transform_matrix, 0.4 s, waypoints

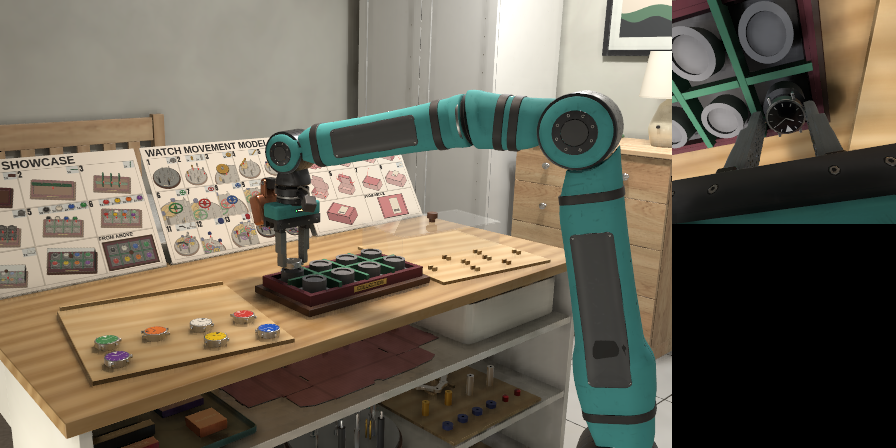R 714 -27 79, 0 0 -100, 42 91 0, 43. Base. Camera 47 1175 485, 42 -88 -23, -90 -43 1
matrix: -0.908 0.420 0.002 0.714 0.420 0.908 -0.001 -0.027 -0.002 0.000 -1.000 0.079; gripper: 0.043
base: 0.000 0.000 0.000

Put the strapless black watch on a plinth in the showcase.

matrix: -0.908 0.420 0.008 0.714 0.420 0.908 0.013 -0.028 -0.001 0.015 -1.000 0.070; gripper: 0.040
